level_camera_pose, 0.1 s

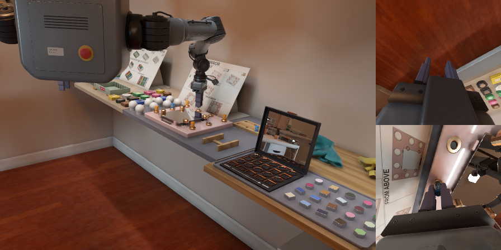R 81 476 1683, 0 100 0, -35 0 -94, 17. L -596 402 1619, 0 100 0, 18 0 98, 38. Base. Camera 543, 2 33 94, 100 -5 0
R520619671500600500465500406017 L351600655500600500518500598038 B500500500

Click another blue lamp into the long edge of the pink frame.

R520623671500600500465500406000
